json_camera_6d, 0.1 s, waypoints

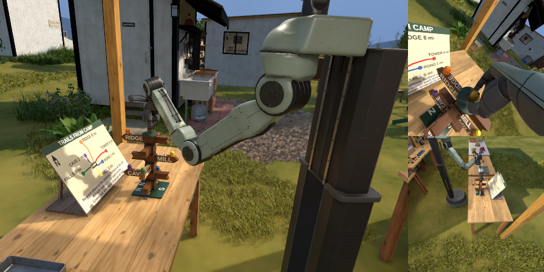R -269 -41 1269, -5 93 36, -20 -36 91, 19, tips 19 29 148, 20 83 150, 8 52 88, -14 49 79. Base. Camera 740, 5 -94 -33
{"arm": {"position": [-0.269, -0.041, 1.269], "rotation": [-0.978, 0.024, -0.209, -0.204, -0.362, 0.910], "gripper": 0.019, "thumb": [0.019, 0.029, 0.148], "index": [0.020, 0.083, 0.150], "middle": [0.008, 0.052, 0.088], "ring": [-0.014, 0.049, 0.079]}, "base": [0.000, 0.000, 0.000]}

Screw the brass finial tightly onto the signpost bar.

{"arm": {"position": [-0.269, -0.041, 1.269], "rotation": [-0.911, 0.092, -0.401, -0.407, -0.351, 0.843], "gripper": 0.019, "thumb": [0.019, 0.030, 0.148], "index": [0.020, 0.083, 0.150], "middle": [0.007, 0.053, 0.089], "ring": [-0.014, 0.048, 0.079]}, "base": [0.000, 0.000, -0.001]}
